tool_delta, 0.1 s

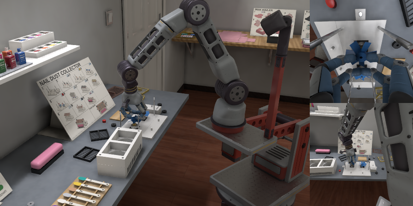R -92 688 1402, 10 97 21, -94 3 33, 21, tips 18 -19 131, 18 19 131, -18 6 130, -18 -6 130. Base. Camera 1530, 0 40 92, 100 0 0

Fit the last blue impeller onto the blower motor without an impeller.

R501500505500500500485t500505498i500492496m500494497r500506497
